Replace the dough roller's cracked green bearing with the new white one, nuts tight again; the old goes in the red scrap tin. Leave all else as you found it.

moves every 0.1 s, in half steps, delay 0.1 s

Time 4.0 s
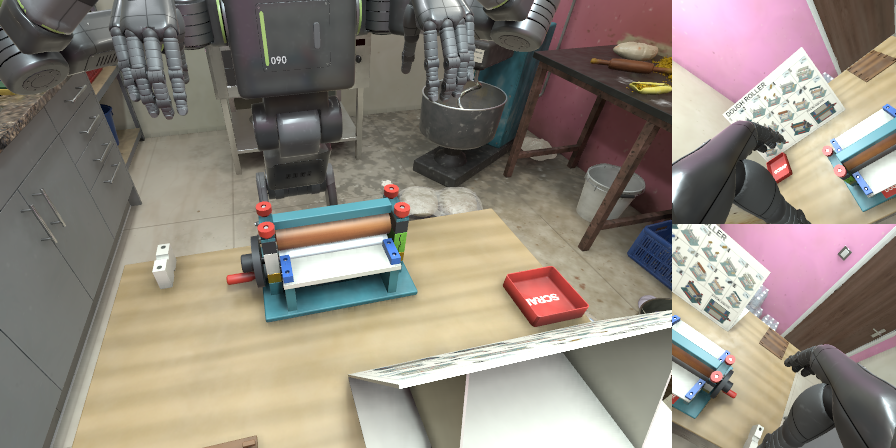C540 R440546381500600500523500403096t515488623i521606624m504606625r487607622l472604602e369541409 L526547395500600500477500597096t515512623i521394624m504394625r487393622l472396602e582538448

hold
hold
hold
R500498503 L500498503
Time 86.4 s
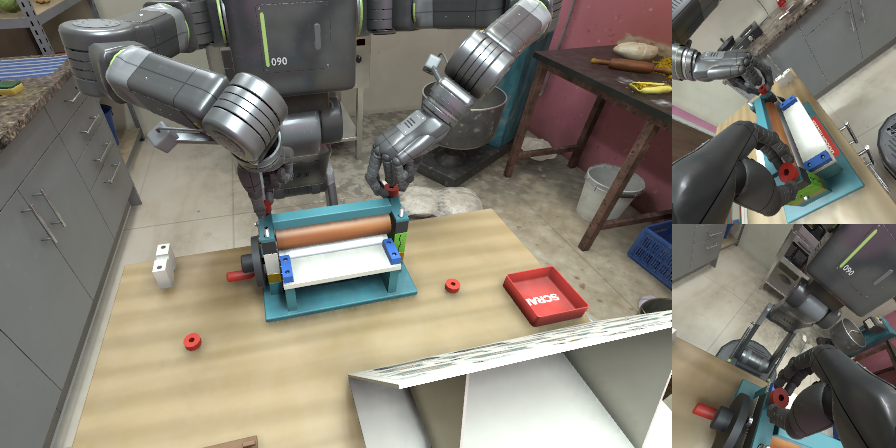C540 R464590375500600501491499600019t518529624i524563625m506564625r490540560l478540554e410539396 L518590387500600500597500524019t514469624i524435625m506435625r491459557l478458552e586534453

R496498502499598502500i500502500m500502500 L497500500500598500500t500502500e438522436
R495498504500602500500 L498500503501602498500m500500499
R495496504500602497500t500501499e405492526 L498498503501600498500
R496496505500602497500i500499500 L499498504500600500500
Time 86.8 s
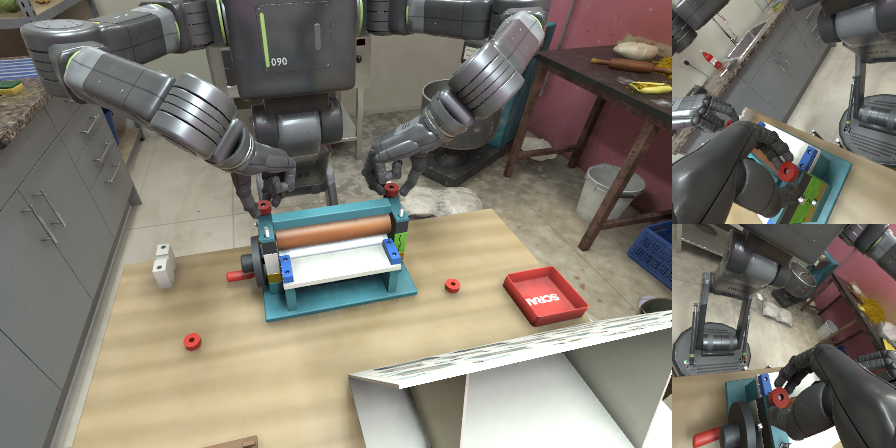C540 R464590375499600500554501584023t517528625i524566625m506566625r490540561l478540555e394539399 L518590386500600500591500459023t514471624i524432625m506434625r491459558l478459553e574538441

R499496504500602500500 L499498504500602500500e414496448
R501498506500596500500t498501501m501499501r500500506l501499505 L500498503498594499500t501500501i500502500m500498501r499501508l501502507
R502496504500560497500t498501500m501499500r500500505 L500496500500558497500t501499500i499501500m500499501
Rt500509498i499496499m500496499r500500502l500500502 L502498501t501491498i499505499m500504499r500500504l501501503
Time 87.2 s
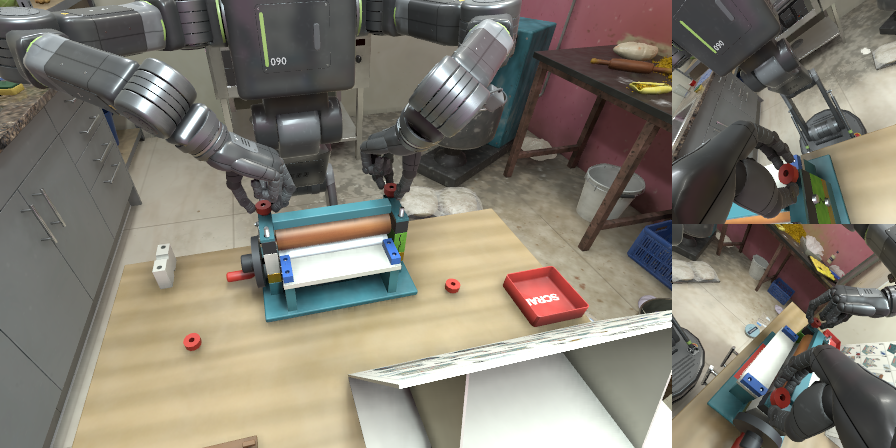C540 R463590375499600500596501526022t516529624i524565625m506566625r490540562l479540556e376535406 L518590387499600500541500409023t515472624i524434625m506433624r490460560l478459555e558538430

Rt501515495i499493498m499493497r500500497l500500497 Lt502483495i499508498m500509497r500499498l500500498
R503498502499492502500l501500497 L503500502500492500500t502482494i499509497m500509497r500500497
R502498501499458502500t501516495i499493498m500492497r500500497l501501497e530508483 L502498504500458500500t502483495i499510497r500500497l500500498
R503498500500422500500t501517495i499492498r500500497l501501498 L502498504500422500500t501490497i499507498m500504499r500500497l501499498
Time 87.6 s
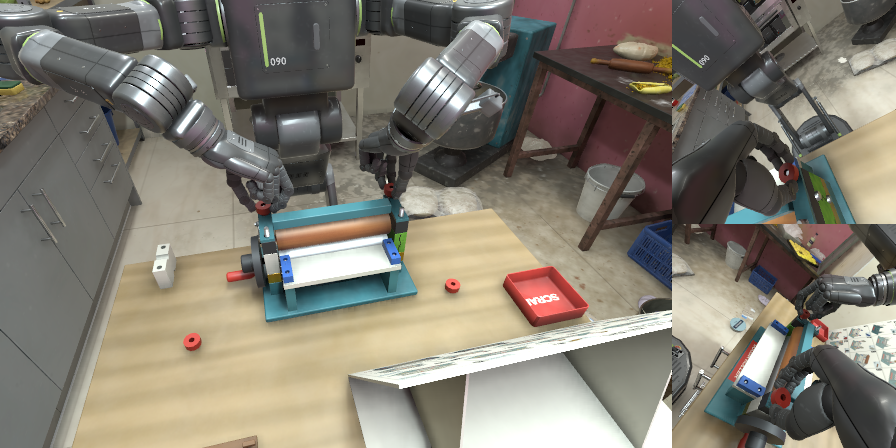C540 R463590375500600500598500519018t516531623i523564625m506565625r490540563l479539556e374535407 L518590386500600500535500406017t515468623i524435625m506436624r490460563l479460557e556538429

R504496501500404500500t500514496l500500498e578516466 L505498504499404502500l501499498e578500543
R504498501498398499500t500516495r500500497l500500498 L505498504499400502500t502487496r500500497l500499498
R504498501500398500500l500500498 L502498504499398502500t503485496i498508498m500506498r500499497l500500498
R503498502500398500500t499518494i499491497m500492497r500501498l500501498e601500475 L502498504500398500500t504483495i498509497m500507497l500500498e574488565
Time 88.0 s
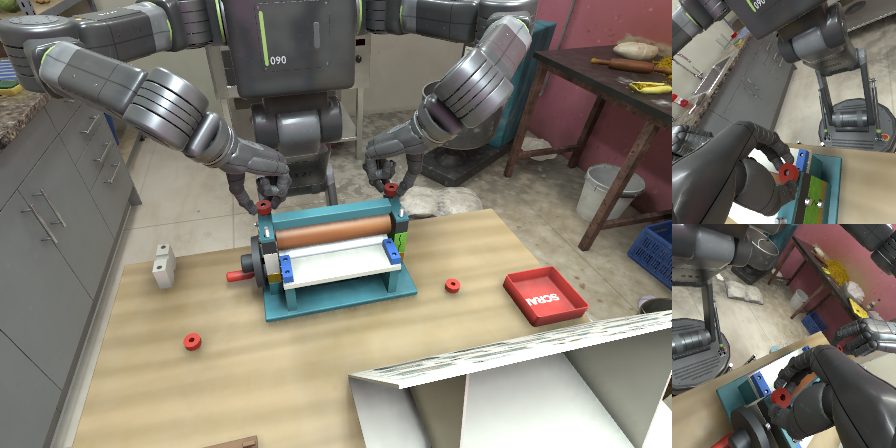C540 R463590375500600500566500575017t517531624i524563625m506564625r490540559l479540554e389538400 L518590386500600500584500446018t514468623i524435625m506436624r490460560l479459554e571538438

R505498504499398502500r500501498 L502498504500398500500r500499498l500499498
R505498504499404502500t499514496i499494498m500494498r500501499 L502498504499406502500t503487496i499508498m499506498l500500499e551470558
R505498504500440500500t500505499i499498500m500498500r500500501 L500498503498444503500t500496499i500503500m500502500r500500501
R504498505500484500500t500499500i500501500m500501500r500499501l500499501 L500498503497486500500t499501500i500499500m500499500l500501501
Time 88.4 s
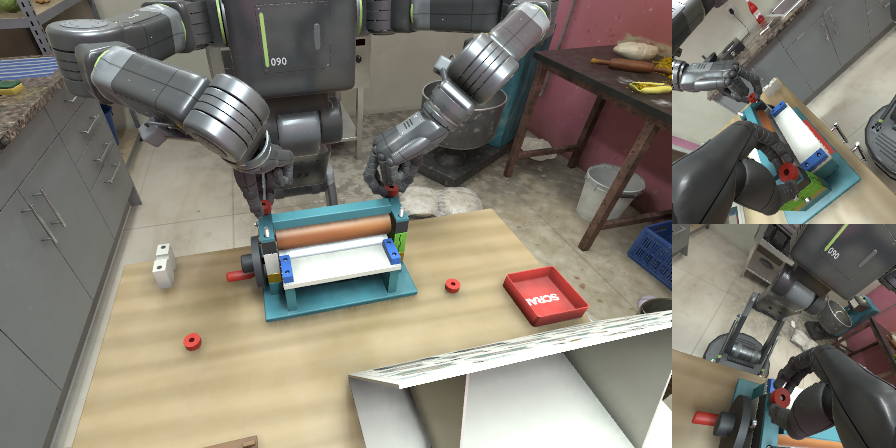C540 R463590375500600500499500600017t516531624i524562624m507564625r490541557l479541552e408539396 L518590387501600501599499517017t515468624i524435625m506436624r490459557l478459552e584534452

R502498504500538500500i500502500m500502500 L499498502498538499500t499502500m500499500
R500498503500578500500t499499500i500502500m500503500 L500500500500578500500t500502500i499499500m500499500
R496500502500596500500m500501500e416498512 L499500502500598500500e440524437
R495498504500600500500 L498498503500602500500
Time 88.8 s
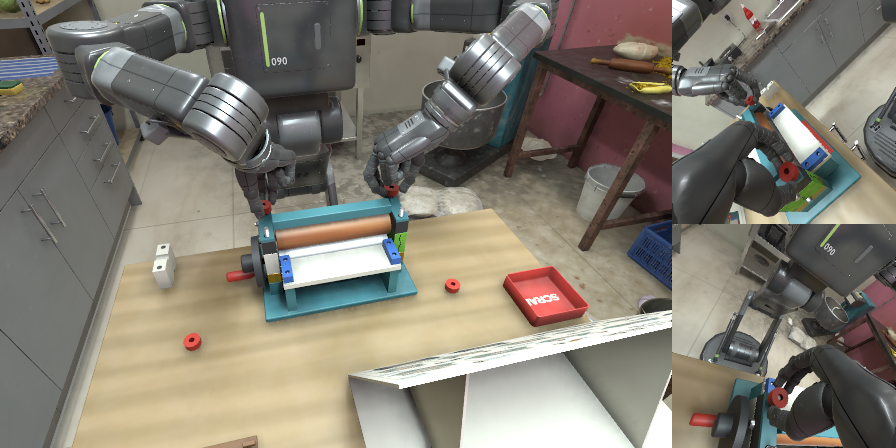C540 R464590375500600500520500598022t517528624i524565625m507566625r491540558l478540553e403540397 L518590386500600500600500496022t514470624i524432625m506434625r490459558l478460553e582537448

R496496505500602500500e405492526 L498498503501602498500i500501499e420506433
R496496505501602498500 L499500504500600497500i500502499
R499496504500602497500t500501499e415484536 L500498503498600499500
R499496504498594499500t499503500i500499501m500498501r499500508l501499507 L499498502500594500500m500499500r500501508l501501507
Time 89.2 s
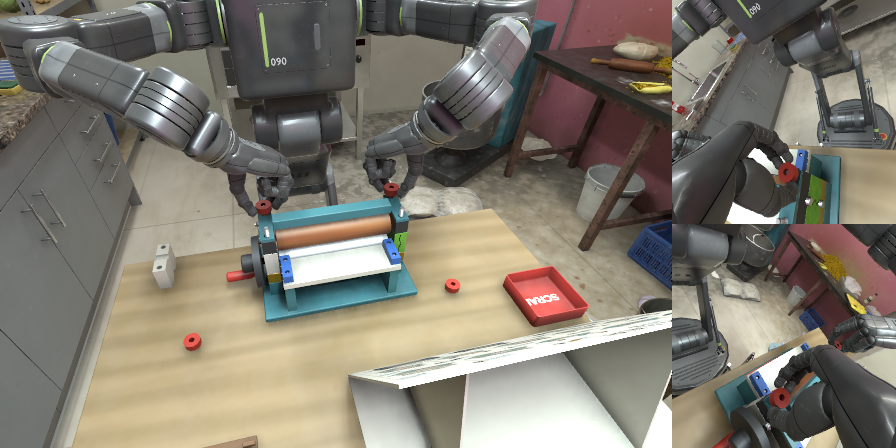C540 R464590375499600500582501558023t516528624i524566625m507566625r491540558l478540553e384538402 L518590386500600500570500428022t514471624i524433625m506433625r490459558l478460553e566539435

R500496503498558499500t499502500i499500500m499500500 L499498502501558498500t501502501i500503501
Rt500509498i499497499m499496498r500501504l500500504
Rt501516496i499493498m499493497r500501498l500501498 Lt500501500i500501500
R503498502500492500500t501512496i499495498m500494498l501500497 L504498501498492499500t501492498i499502499m500503499r500500499l500500499e504492501
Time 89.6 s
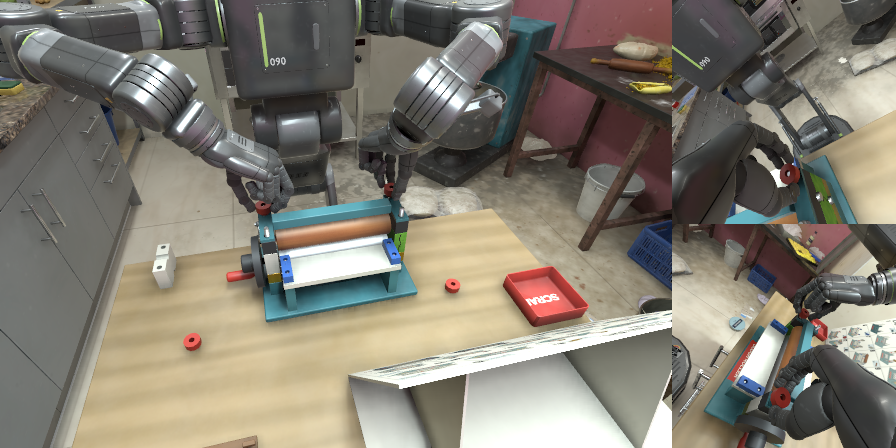C540 R463590375500600500599500517021t515530624i523565625m506566625r490540565l479539559e374535407 L517590387499600501533501405024t515473625i524435626m506433625r490460566l479461559e556539429

R502496501500458500500t501513496i499495498r500500497l501501497 L503498502498458499500t501485496i499505498m500507498r500500497l500500497e529494512
R502498501500422500500t501514495i499494498m500494498r500500497l501501498e558518469 L503498502500422500500t502481494i499509497m500509497
R503498502500404500500t500513496i499492498l500500498 L503498502499406502500t501489497i499506498m500504499r500500497l501500497
R505496504500398500500t500515495i499491498m500493497r500500497l500500498e590512463 L504496505499400502500r500500497
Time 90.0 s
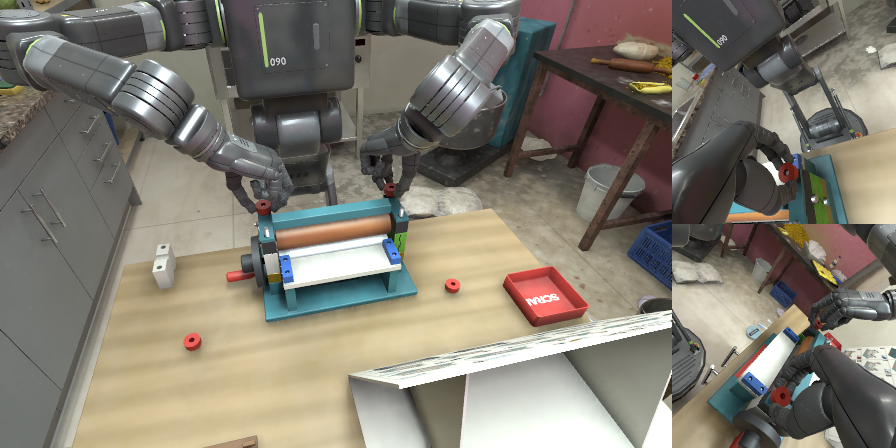C540 R463590375500600500589500545018t517532623i523565625m506565625r490540561l479540555e380537404 L518590386501600500559500419018t515468623i524435625m506435624r490460564l479461557e562538432

R505498504500398500500l500500498 L502496504499398502500t502488497i498507498m500505499r500500497l501499498
R505498504499398502500t499516495r500501497l500501498e601500475 L502498504500398500500t502486496i499508498m500506498r500500497l500500498e575486566
R504498505499398502500m500494498l500501498 L502498504499400502500t502484494i499509497m499507497r500500497l500500498
R504496505499406502500t499513496i499494498m500496499 L499496504499406502500t501490497i499506498m500504498l500500499
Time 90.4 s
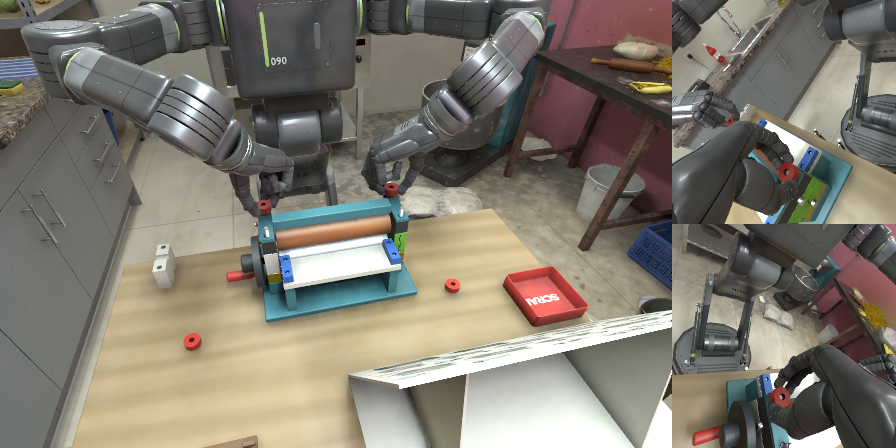C540 R464590375501600500534500594017t517532624i524564625m506564624r490541558l479540553e399539398 L518590387501600501598499482018t515468624i524435625m506435625r490460560l479460555e579537445

R504496505502440501500t500505499i500498500m500499500r500500501l500500501e554494495 L499496504499442502500t500497500i499502500m500501500r500500501e530482537
R501498506502486501500t500500499i500501500m500501500r500499501 L499496502499488502500t500501500i499499500m501499500l500500501
R499498504499538502500t499499500i500502500m500502500r500499501 L499498502500538500500t500501500i500499500m500499500
R498498503499578502500m500502500l500499500 L499498502498578499500t500502500i500499500m500499500e459520452
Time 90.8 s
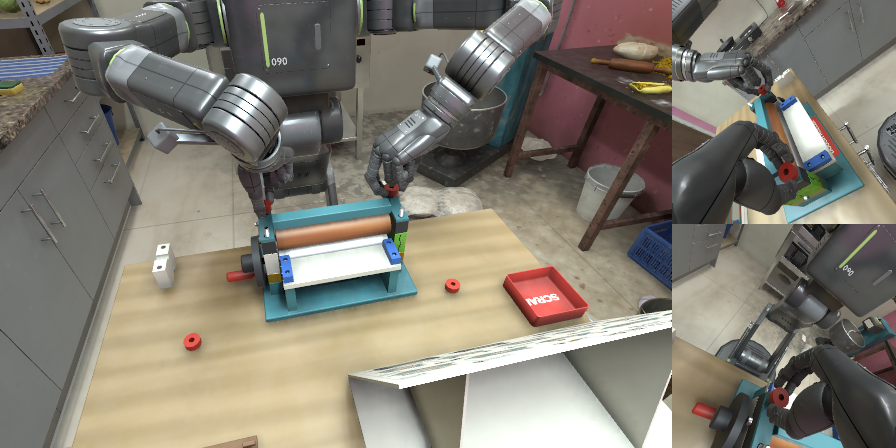C540 R464590375500600501492499600020t519529624i524565625m506564624r490541558l478541553e410538396 L518590387500600500597500524020t515468624i524434625m506434625r491460560l479460554e586534453

R496498502500598500500m500501500e417502510 L497498500500598500500
R495498504500602500500 L496498502501602498500t500501500
R495496504500602500500t500503499e404494528 L498498503500600500500
R496496505498602499500 L499500504500600500500
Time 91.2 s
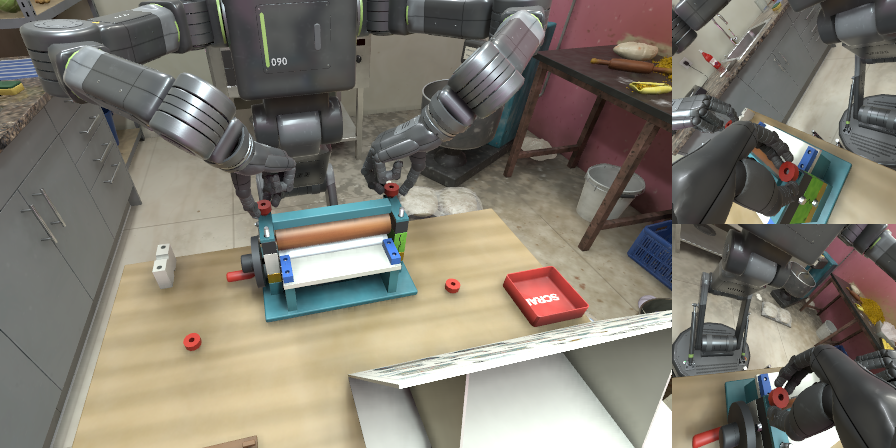C540 R464590375499600500554500584023t517528624i524566625m506565624r490540558l478540553e394539399 L518590386500600500591500459023t515470624i524432625m506433625r491460560l479460554e574538441

R499496504498602499500e414480538 L499498502498602499500i500501500m500501500e411500448
R499496504500594497500 L499498502500594497500
R502496504500560497500 L500498503500558497500
R502496504500522497500t501501500 L500500503501520498500
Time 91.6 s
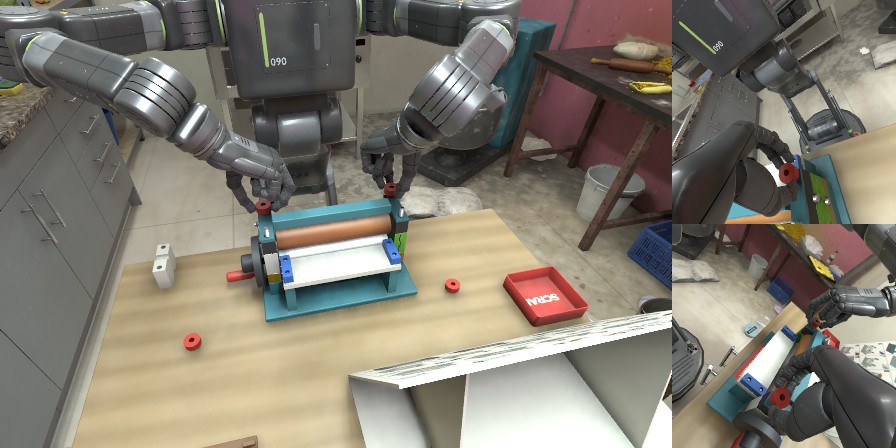C540 R463590375499600500597501526022t516529624i524566625m506566625r490540558l478540553e376535406 L518590386499600500540500408022t515471624i524433625m506433625r491460560l479460554e558538430

R503498502t501500500i500499500m500498499
R502498501500500500500
L502498501498500499500t499498500
Rt498498500m500502501r500500508l501499507 Lt499501500i500503500m500502500r499500506l500501505
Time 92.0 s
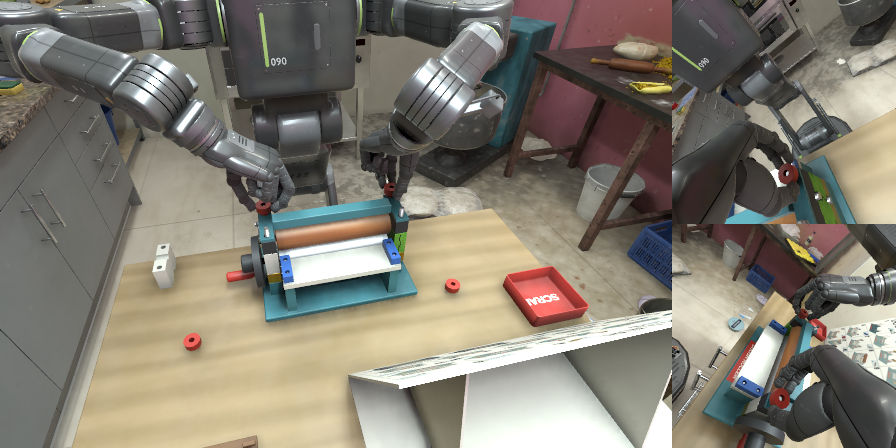C540 R464590375500600500599500516022t517529624i524565625m506566624r490540558l478540553e374535407 L518590386500600501532501405023t515471624i524433625m506434625r491460560l479460554e555539429

Rt498501500m500501501 Lt500498500i499502500m500501500
R500498503500498500500t499506499i499498500m500498500r500501504l501500503 L500498503500498500500t501490498i499505499m500504499r500499502l500500502
Rt500511497i499495499m500495498r500500497l501501498 L500498503500496500500t501483495i499508497m500507497r500500497l501499498
R502498501499492502500t501511497i499495499m500494498r500500497 L500498503500490500500t501482494i499509497m499508497r500500497
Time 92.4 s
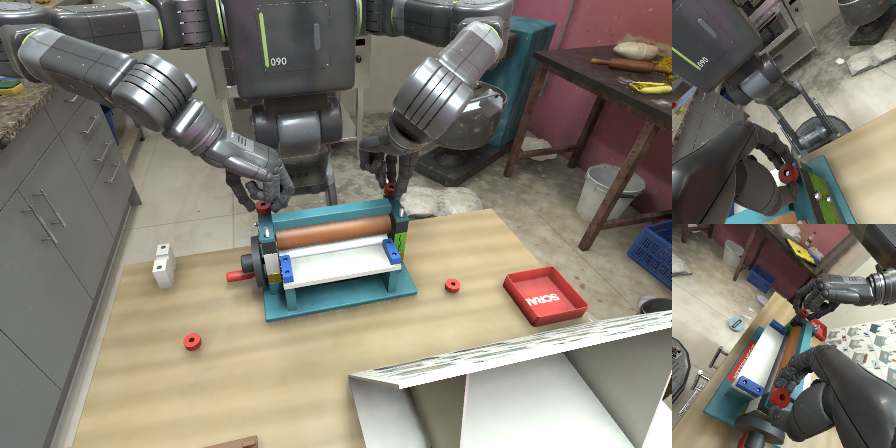C540 R463590375500600500599500517021t516530624i524565625m506567625r490540565l479539559e374535407 L518590386500600500532500405020t515470624i523435625m506434625r490460565l478461559e555539429

R502498501499458502500t500512497i500494498m500494498r500500497l501500497 L502498504500458500500t501482494i499510497m499509497r500500497l501499497e529496512
R502498501500422500500t500511497r500500497l500500498 L502498504499424502500r500500497
R503498502500406500500m500494498l500500498e580518463 L502498504499406502500l500500498
R503498502500400500500t500512497i499494499m500493498r500500497l500500498 L502496504500400500500i498508498m500509497r500499497l500500498
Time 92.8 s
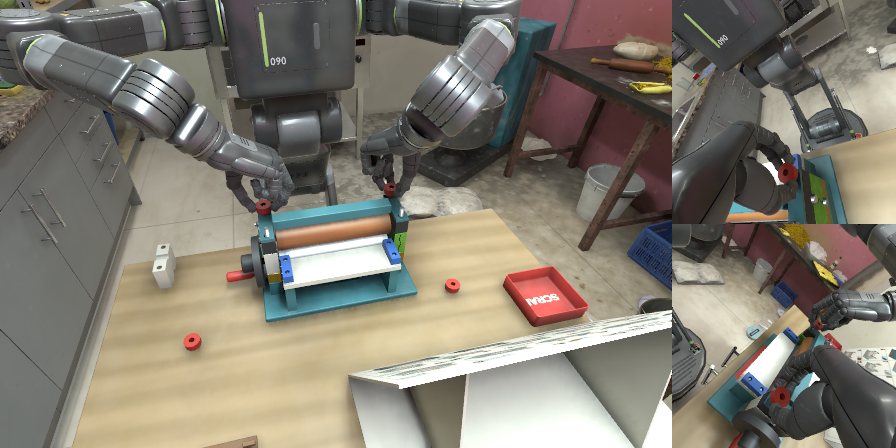C540 R463590375500600500589500546018t516532623i524564625m506565625r491540561l479539555e380537404 L518590386500600500559500419017t515468624i524437625m506435625r490460561l479460555e562538433

R503498502500398500500t500515495i499493498m500492497l500501498e600506467 L502496504500398500500e578492559
R503498502499400502500t500517494r499501498l500501498 L500498503499400502500r500499497l500499498
R502498504499398502500t499518494i499492497m500492497r499501498e596496482 L500498503499400502500e565482564
R504498505499406502500t499513496i499494498m500494498r500501499 L500496503499406502500t501487496i499507498m500507497
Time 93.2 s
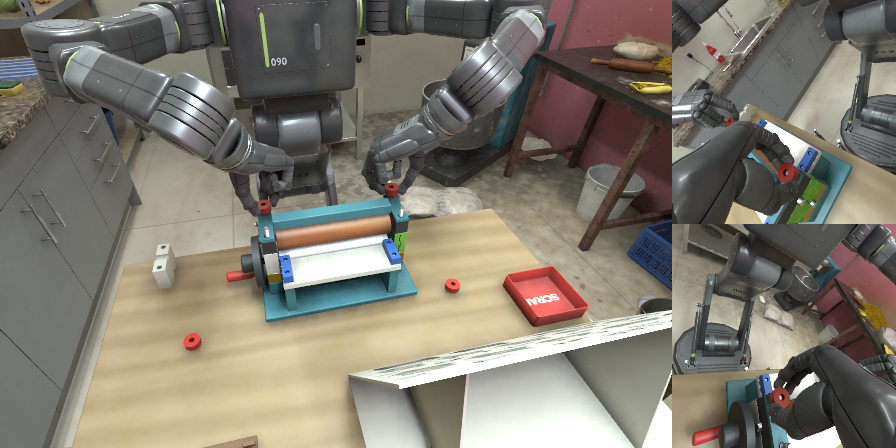C540 R464590375501600500534500594017t517532624i524563625m506564624r490540558l479540552e399539398 L518590387501600501598499482017t515468624i524437625m506436625r490459558l479460553e579537445

R502498504500442503500t500505499i500498500m500498500r501500500 L502496501499442502500t500495499i500502499m500502499r500500501
R502498504500486503500t500499500i500501500m500501500r501499501l500500501 L500498500499488502500t500501500i500499500m500499500l500501501
R500500503500538500500i500502500m500502500r500499501e473500502 L500498500498538499500i500499500m500499500
R498500503500578500500t499500500i500502500m500502500 L498498499500578497500t500502500i500498500m500499500
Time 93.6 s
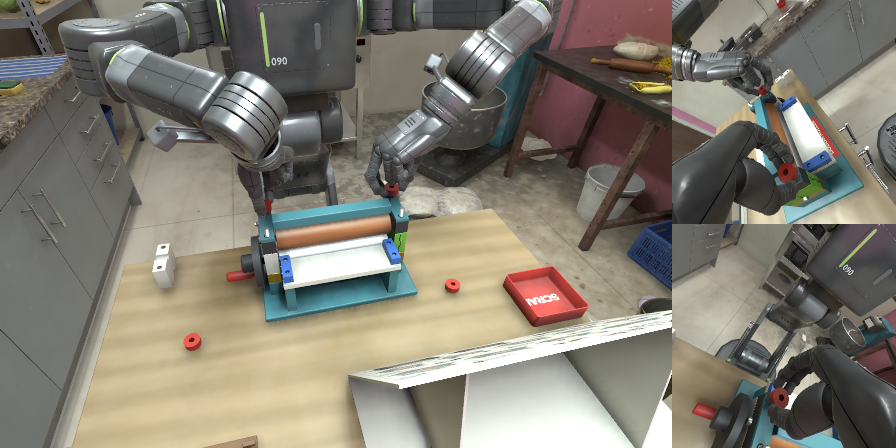C540 R464589375500600500492500600019t518530624i524563625m506565625r491541558l479540552e410538396 L518590387499600500597501524019t515469624i524435625m507434625r490459558l478459552e586534453

R496500502500598500500m500501500e414500511 L498498499501598498500t500502500m500499500e436520435
R496498502500602500500 L497500500500602500500
R495496504500600500500t500501499 L498498503500600500500e421506436
R496496505500600500500 L499498504500600500500i499502500
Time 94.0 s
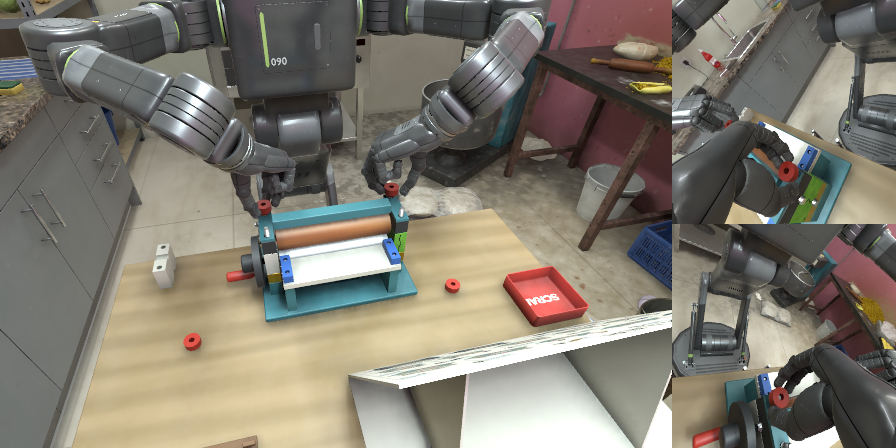C540 R464590375499600500555500584022t516528624i524565625m506566625r491540558l478540553e394538399 L518590386500600500591500459024t515471624i524432626m506432625r490459558l478460553e574539441

R499496504498602499500t501502499e415482536 L498496503500602500500i499500500e414496445
R499496504498596499500t499501501i499499501m500499501r499500508l500499507 L499498502500594497500t500498500i500503500m500503500r500501508l501501507
R499496504500560497500t499501500i499500500 L499498502500558497500t500499500i500501500m500501500
Rt500508498i499496499m500496499r500501504l500500503 Lt501493499i500504499m500504499r500500505l501500504
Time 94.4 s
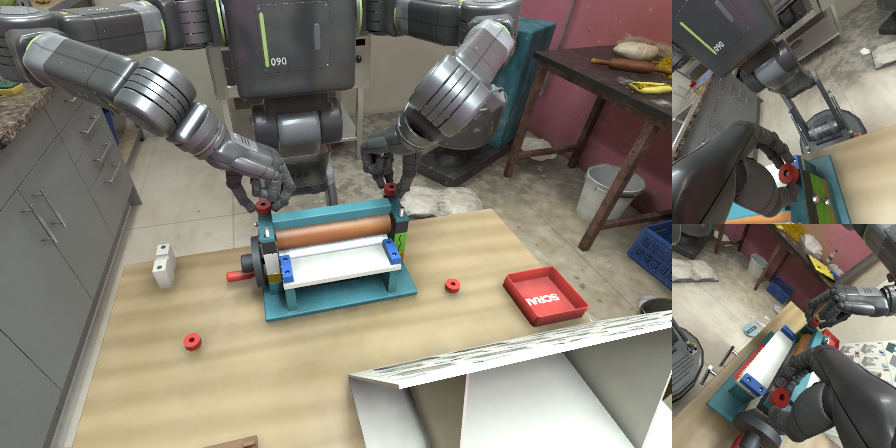C540 R463590375499600500597501525022t516529624i524565625m506566625r490540560l478540554e376535406 L518590386499600500540500408023t515471624i524434625m506433625r490460560l478461555e558538430

R504498501500500500500t501515495i499492497m500492496r500501497l501501497 Lt501486496i499507498m500506497r500499498l500499498
R504498501500490500500i499493498r500500497l501501497 L504498501500492500500t501490498i499505499m500504499r500500497l501500497
R502498501498460499500r500500497l501501498e526508485 L503498502498458499500t501491498m500504499r500500497l501500497
R502498501497426500500t500515495i499494498r500500497l500500498 L502498504498424499500t501489497i499506498m499505498r500500497l501500498
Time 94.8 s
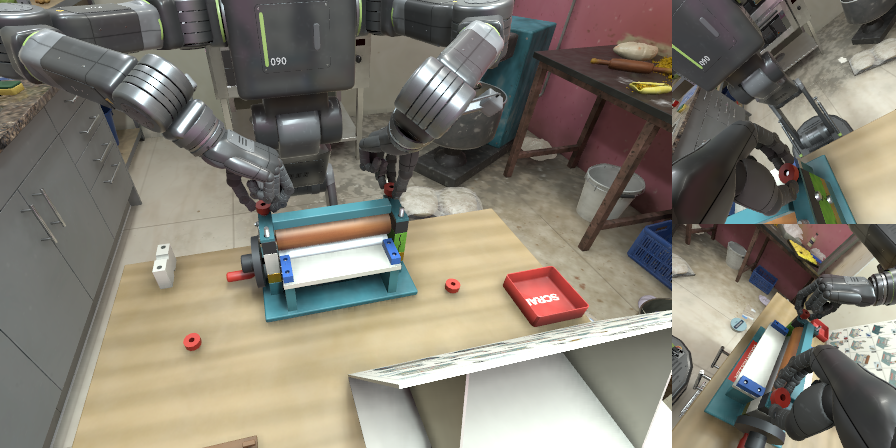C540 R463590375500600501598500520018t516531623i524563625m507565624r490540562l479540556e374535407 L518590386500600500534501406018t515469624i524436625m507435625r490460563l479461557e556538429

R504498501499406502500t499512496i499494498m499495498l500500498 L503498502500408500500l500500498e573498540
R503498502500400500500t497513496i499492498m500494498r500501497l500500498 L503498502500402503500t501486496i499508498m499508498r500500497l500500498
R502496504500400500500t494514496r500501497l500501498e596506469 L502498504499402502500t502485495i499509497m500509497l500500498e577494558
R503498502500400500500t492514495i499492498m500494498l500501498 L502498504499400502500t502483494i498510497r500499497l500499498
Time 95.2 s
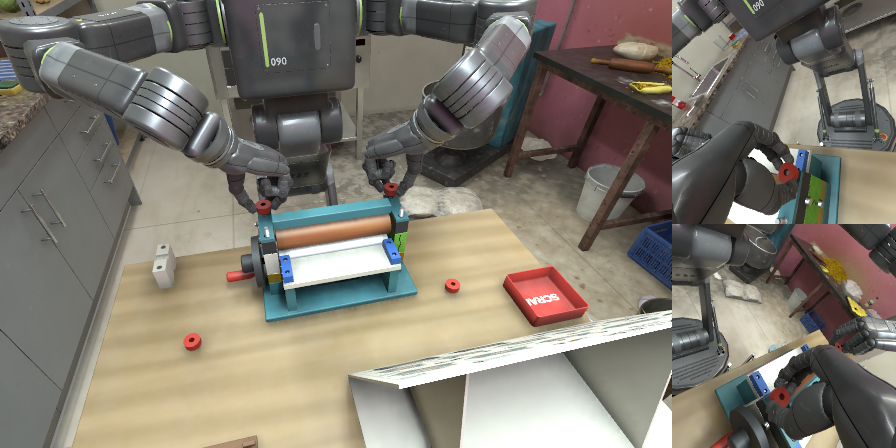C540 R463590375500600500568500574016t522533623i524563624m506564624r490541559l479541554e388539400 L518590386501600500584500445018t515468624i524436625m506435625r491460560l479461554e570538438

R504498501499400502500t491513496r500501498l500501498e599496481 L502498504499400502500t502482494l500499498e568484566
R506498502499406502500t493508498i499495499m500496499 L502498504499408502500t502486496i499507498m500507498
R505496504499442502500t494501500i500499500m501500500r500500501l500500501 L500498503499444502500t500495499i500502499m500502499r500501501l500500501
R505496504500486500500t496497501i500502500m501501500 L500498503500488500500t500501500i501500500m500499500
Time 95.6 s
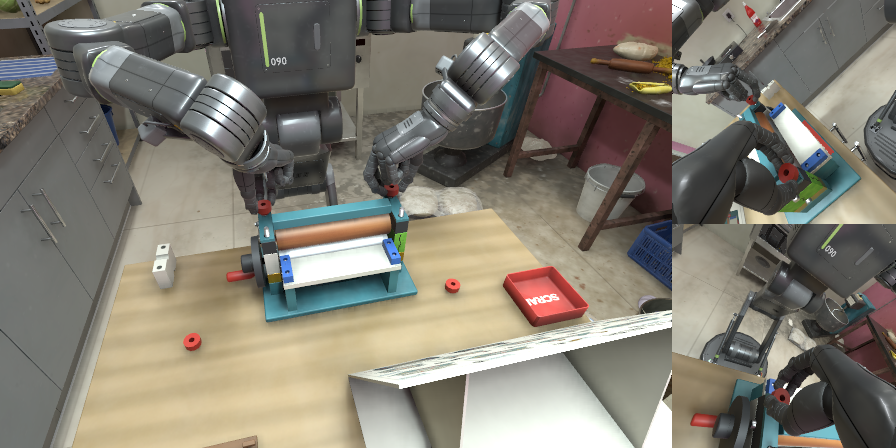C540 R463590375500600500502500600010t527537622i523561624m505563624r490542557l478542551e407539397 L518590387500600500599500515017t515468624i524437625m506435625r491459557l479460552e584535451

R504496501499536502500t496496501i500503500m500503500 L500498500498538499500t501501500i500499500l500501501e479508474
R504498501499576502500t495496500i500503500e440496507 L500498500498578499500t501502500i500498500m500499500
R502498501500596500500t495497500 L500498500500596500500m500499500
R499496502500598500500t495498500 L499500502500598500500
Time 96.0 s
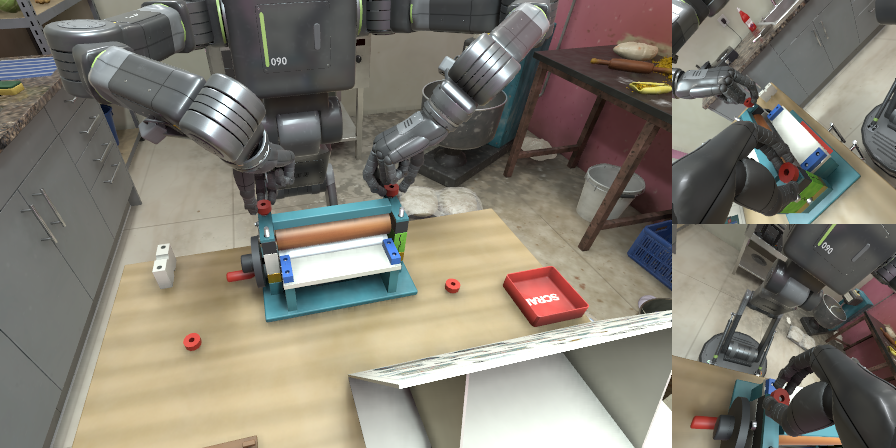C540 R464590375500600500522500598016t527534623i523564624m506565624r490541558l478542553e403539397 L518590387500600500600500493021t515470624i524434625m506434625r491460558l479460553e581536448

R498496503498600499500t495499500e407494528 L499500502500598500500e419506434
R499496504498600499500m500499500 L499498502501600498500
R499496504501598498500e418484536 L499496504500598497500
R499496504501592498500t499502500 L499498504498592499500t500501500r500500501
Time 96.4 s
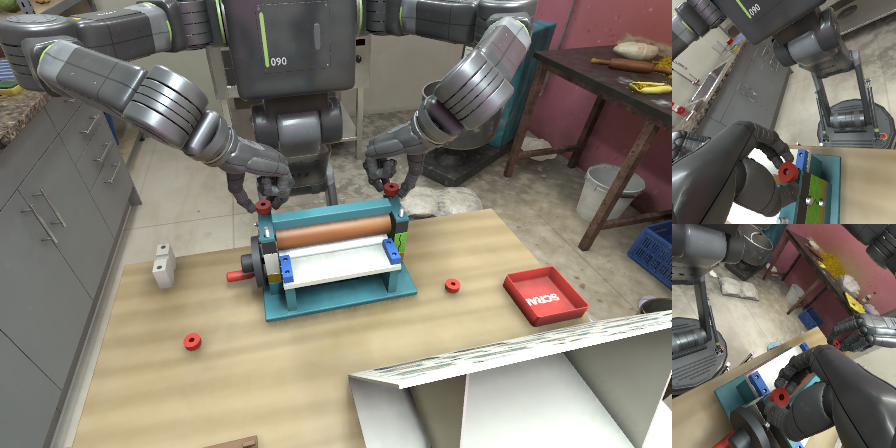C540 R464590375499600500582501557020t522530623i524565625m505565624r490541558l478542553e383537402 L518590386499600500569500428023t515471624i524433625m506433625r491460558l479461553e566539435

R501496506500558497500t501503500 L502498501501558498500l501500501
Rt501503500 L502500501501522498500r500500501
Rt502502500m501499500 Lr500500501l500500502
Lt500501500i500499500r500500503l500500503
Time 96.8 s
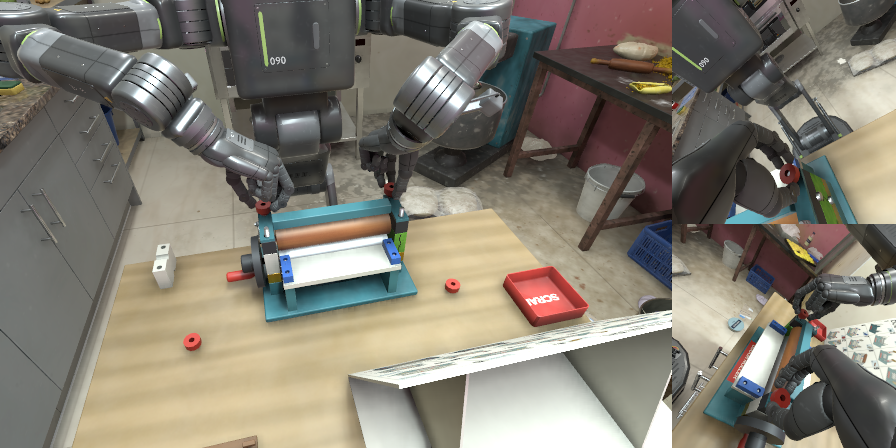C540 R463590375501600500599499516019t521531623i524565625m505566624r490541558l478542553e374535407 L517590386499600501532501405024t515472624i524434625m506433625r491460559l479461554e555539429

Lr499500503
Rt501502499 Lt500501500
Lr500500502l500500502
R499500502499500502500t501502499m499499499 Lt500501500r500500502
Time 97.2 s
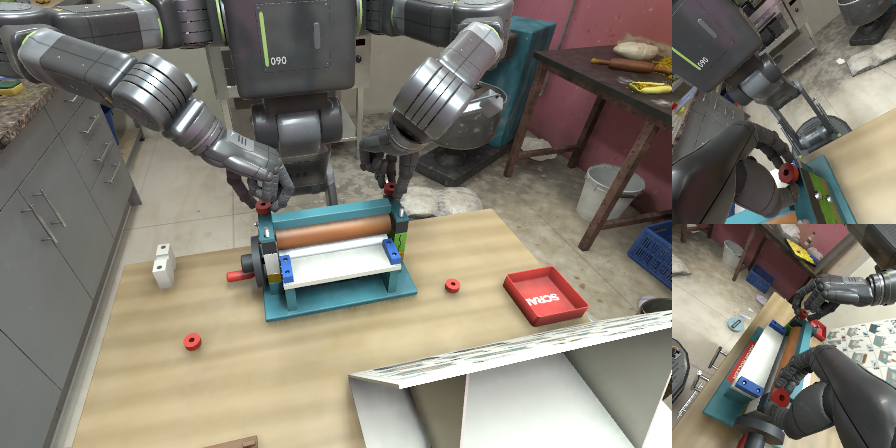C540 R464590375501600500599499517019t523531623i524565625m506565624r490541558l478542553e374535407 L518590386500600500531501405025t515473624i524433625m506433625r490460563l479461557e555539429

Lr500500502l500500502
Lr500500502
R500498503
hold
Rt492500501m501500501r500499507l501498506 L500498503500484500500
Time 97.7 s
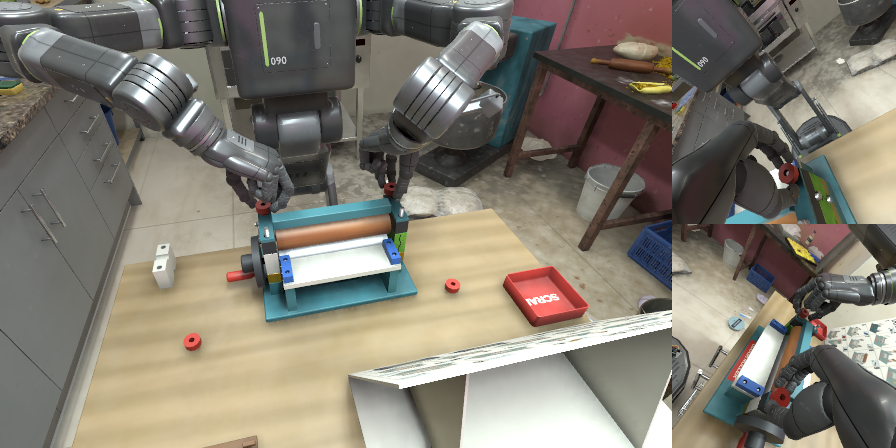C540 R463590375500600500599500517018t523532623i524565625m505565624r490541558l478542553e374535407 L518590386500600500532500405026t515474624i524433625m506433625r490460565l479461559e555539429

Rt493504500i500497500m501498500r500499505l501498504 L502498504500454500500e534498515
R500498503500498500500t495508498i499495499m500495499r500501500l501499500 L502498504500448500500t500496500i499504500m500505500
Rt499510497r500500497 L503498502500472500500
R502498501500474500500t500512496i499495499m500494498r500500497e517500490 L502498501500490500500m500503500
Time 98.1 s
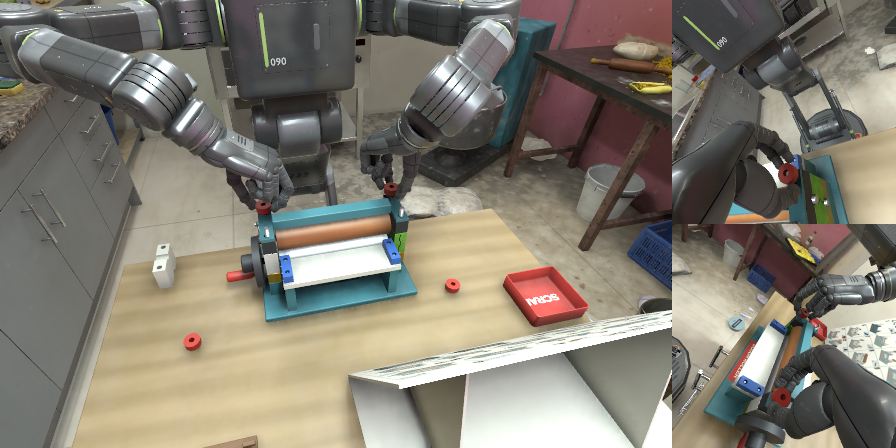C540 R463590375500600500599500517018t519532623i524564625m506566625r490541562l479540556e374535407 L518590387500600500554500416024t515473624i524434625m506434625r490460566l479461559e561538432

R500500500500432500500t500509497i500497499m500496498r499500497l500501498 Lt501497499i499500500m500501499
R503500500500404500500t501510497i500495499m500494498l500501498 L502498501499474502500t501491497i500503499m500504498r500499498l500500498
R504500501500394500500t498510497i499494498m500493498r500501498l500501498 L503498502499434502500t502484495i499506498m500507496r500500497l501500497
R504498505499390502500t495510497i499493498m501493498r500501498l500501498e605506463 L504498505500404500500t501486496i499507498m500508497r500500497e580496553
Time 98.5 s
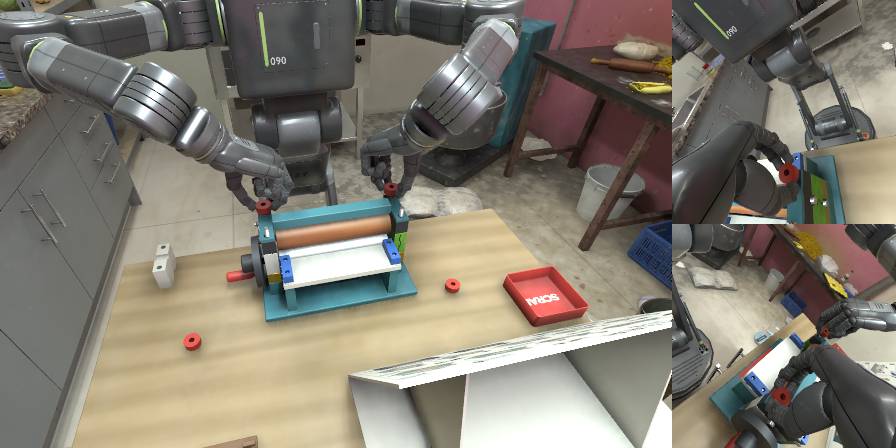C540 R463590375501600500583500556015t524535622i524564625m505565624r490541558l479541553e383538402 L518590386500600500563500423020t515470624i523435625m506436625r490460565l478461559e563539433

R503498502499388502500t492511497i499492498m500492497 L504496505500392500500t501485496i499508498m500508497r500500497l501499498
R504498501499414502500t495505499i500497500m500497499 L502496504499390502500t501485495r500500497l500500498e580484573
R503498502499456502500t499499500i500501500m500501500r500499501l500499501 L502498504499390502500t501484495i499510497m499509497r500500497l500500498
R500496503499504502500t497497501i500503500m500504501e503492500 L499496504499414502500t500492498i499505499m500505499r500500499l500500499e539488542
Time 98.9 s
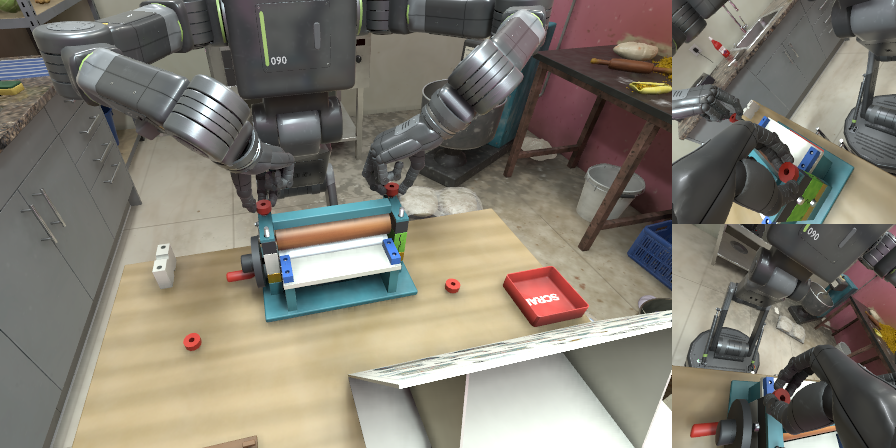C540 R464590375501600500522499598008t529538622i523562625m505561624r490542556l478542551e402539397 L518590386500600500599500488018t515468623i524435625m506436625r490460561l479460555e580537446

R499498502499544502500t496496501i500503500m500504501e465492506 L499496504499456502500t500501500i499500500m500501500r500500502l500500501e521480528
R500498500500550500500t486500501i500499500m501499500r500499508l501498507 L498498503499504502500t500501500i500499500m500499500r500500502
R500496500500526500500t488507498i499494499m501494498r500500505l501499505 L499498502498546499500t500502500i500498500m500498499
R502500501500504500500t491515495i499491498m501491497r500501501l501500501 L502500501500552500500t500494499i500503499m500504499r500500504l500500504
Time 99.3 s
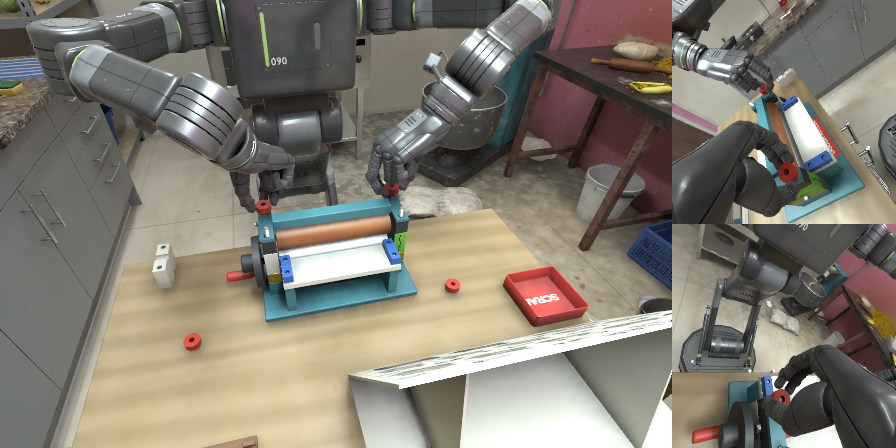C540 R463590375500600500539500592015t526534623i523564625m505565624r490540559l478540554e398539398 L518589387500600500597500523021t515470624i523434625m506435625r491460562l479460555e586534453

R504498501498494499500t494516495r500500497 L502498501t501486497i499508498m500507498r499499501l500500501
R504496501498486499500t494515495r500500497l501501498 L500498503500502500500t502480494i499511497m500511496r499499498l500499498
R504494501498476499500r500500497l500501498 L500498503498494499500r500500497l501499498
R503494502500470500500m500491497l500501498 L502496504500486500500m500509497r500500497l501499498
